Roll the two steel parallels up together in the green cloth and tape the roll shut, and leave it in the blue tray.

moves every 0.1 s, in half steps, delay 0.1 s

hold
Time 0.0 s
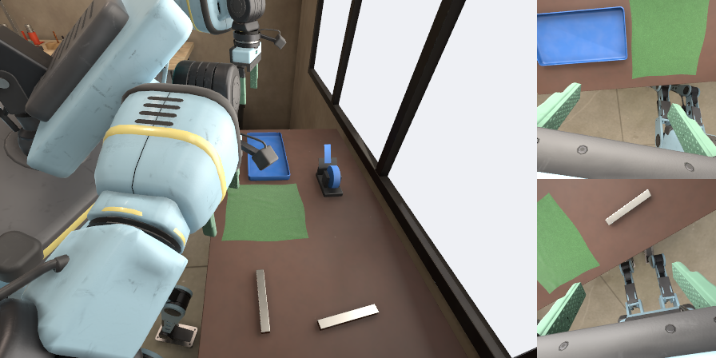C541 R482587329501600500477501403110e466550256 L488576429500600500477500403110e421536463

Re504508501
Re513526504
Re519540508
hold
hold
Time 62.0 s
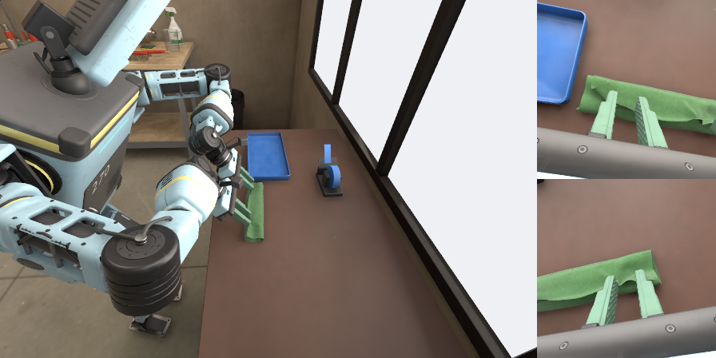C541 R490645371562579498497500400024e455585297 L490645406561579498497500400024e460585482

B496531440
B496534435
B496536431
R500500502 B496536430
B496536431
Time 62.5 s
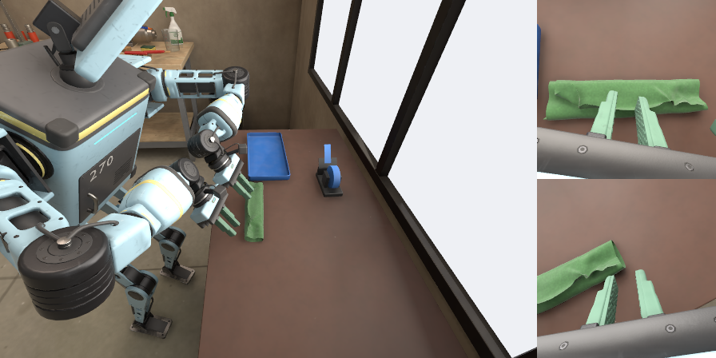C541 R480645359559579483473500404024e428585296 L489645393559579483472500404024e478585474

B497534434
B497531439
B497529445
B497524453
B497519463
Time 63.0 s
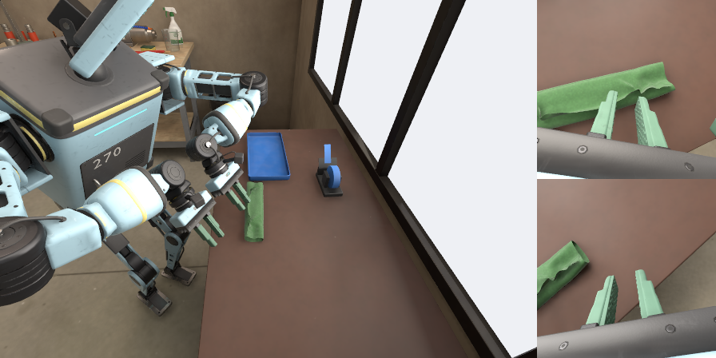C541 R469645351554579471452500412024e405585301 L486645383554579471452500412024e493585464

B498513474
B499507485
hold
hold
hold
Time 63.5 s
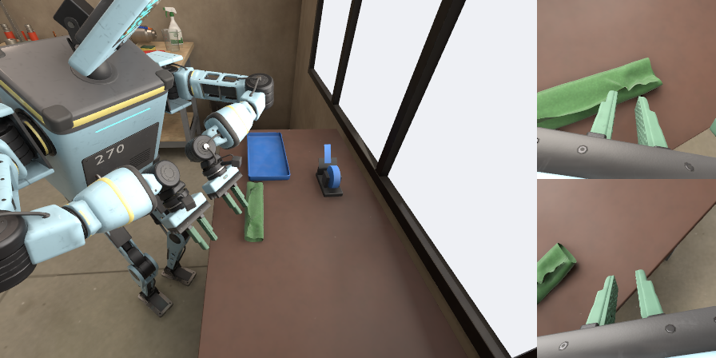C541 R466645349553579468448500415024e400585302 L484645380553579468448500415024e496585461

hold
hold
R494492503 L527490523507522489500
R488484501 L552480548514546480500
R474476485 L571474566517556476500e508460628
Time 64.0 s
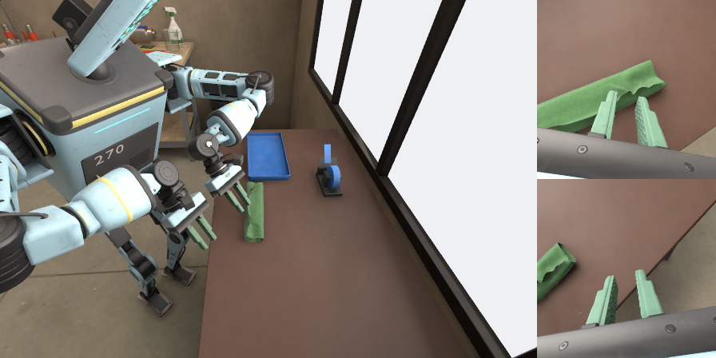C541 R465644349553579468448500415024e399584302 L490643384553577463435509424024e497582470

R459472461 L575474571517556476512e494462634
R446468440 L578472573517556476500e483466641
R442466435 L575472571515556476500e470472635
R437466433 L574476573517554476500
R445456434 L575466571515554474500
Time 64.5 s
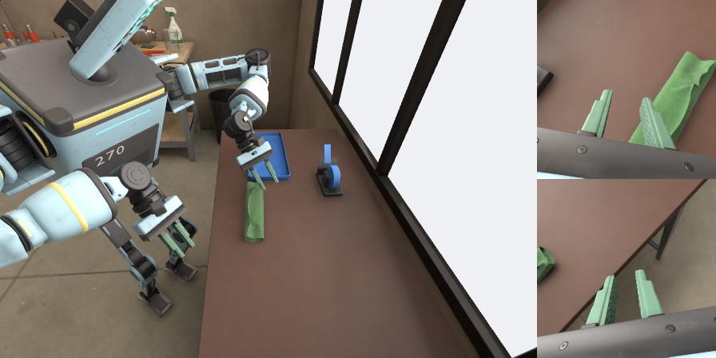C541 R451634335553578468448500415024e378578291 L510635403547571448412535468036e491574506

R446474440 L565486567516550480500e458482584
R453470447 L558480557514544480500e463478561
R458472453 L551480550512540482500e469484546
R460476455 L549484550512538484500
R463476458 L546482545510534485500
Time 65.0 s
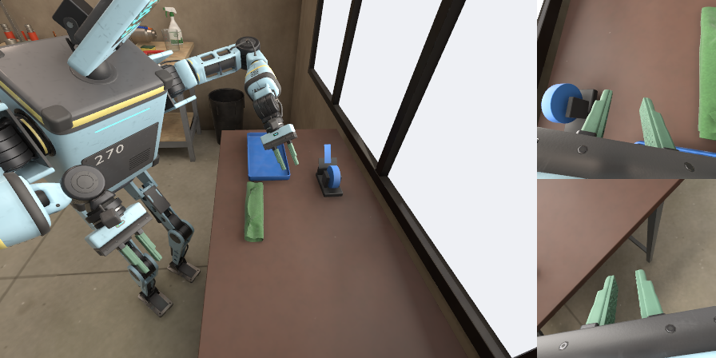C541 R439627321553578468448500415024e354576286 L525630419536570439415552509036e482570523

R463480460 L542486543510532485500e483518528
R467480462 L542486545510534485500e485530528
R472482467 L542488547510536485500e489534524
R474482471 L544484547510536485500e494530515
R479488476 L549484550512538484500e501524506
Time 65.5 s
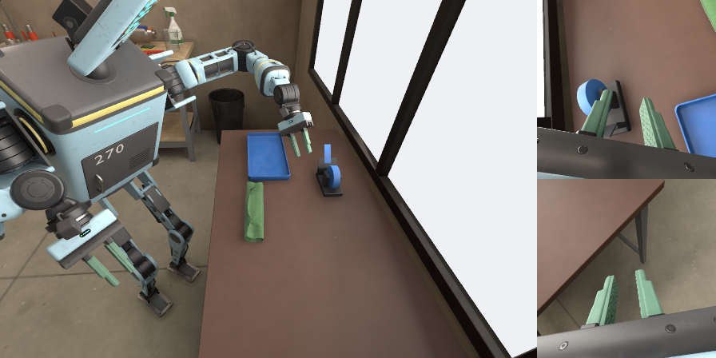C541 R430622312553579468448500415024e337578287 L537626431527571435430561538036e478577529

L555480556512544480500e504518501
R498498496e498498500 L560478563513548478500e509516491
L567480568515552478500
L569482568515554476500
L563496553515556474500
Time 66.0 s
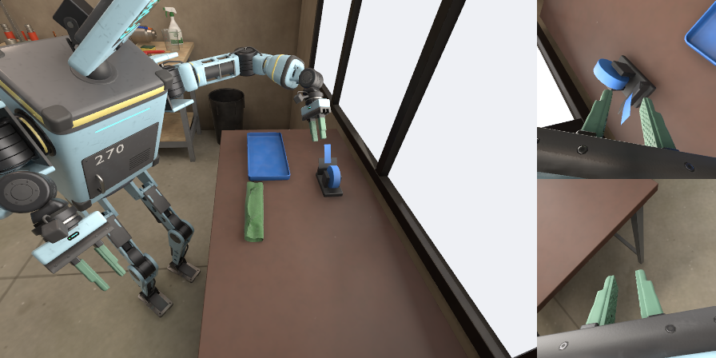C541 R428621310553579468448500415024e334578287 L554621448513576436467564569036e482580525

L551510534513552476500
L528510515508532485500
hold
hold
hold
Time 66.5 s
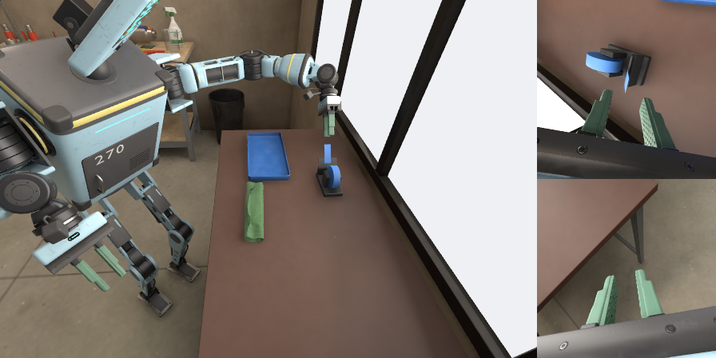C541 R428621310553579468448500415024e334578287 L561622453506579438493562578036e487580517

L494516485
L488530469
L492538465
L499534472
L500522484
